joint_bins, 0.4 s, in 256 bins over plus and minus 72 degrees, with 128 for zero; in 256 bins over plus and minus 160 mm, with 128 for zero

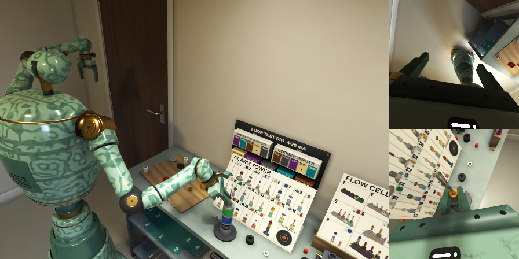R joints -26 39 55 100 47 -89 -113, 209 -761 202, 18 -64 -75, -96 -27 0, 16. L joints 130 37 -111 71 160 -126 76, 518 286 507, 0 0 -100, 0 -100 0, 110. Torso joints 420. Base. Camera -561 -900 943, 82 34 -46, 40 -91 4

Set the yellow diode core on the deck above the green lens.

128 128 128 128 128 128 128 75 128 128 128 128 128 128 128 255 128 128 128 128
